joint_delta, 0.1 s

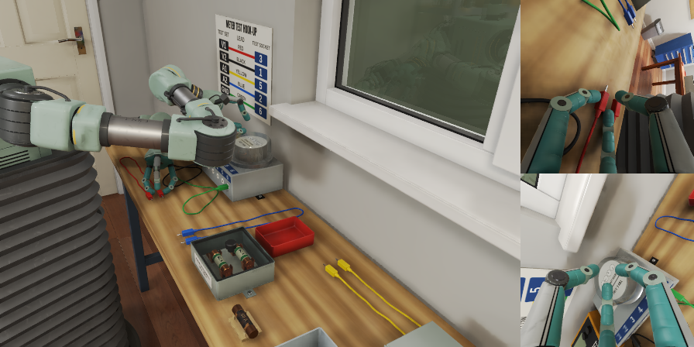R joints 76 48 -71 128 84 -140 -39, 565 -299 990, 73 -37 -57, -51 26 -82, 28, tips 0 -22 146, 19 11 147, -19 11 147. L joints 55 10 -69 75 -103 95 -107, 394 -108 779, -54 -60 -59, -39 -44 81, 27, tips 0 22 147, 19 -9 146, -19 -9 146. Torso joints 298. Base. Camera -237 -1085 1397, 67 59 -45, 67 -75 0

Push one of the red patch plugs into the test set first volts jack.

R500500500499499501499500t500500500i500500500m500500500 L498499499499499499499494t500494500i497500501m504500501 B500500500
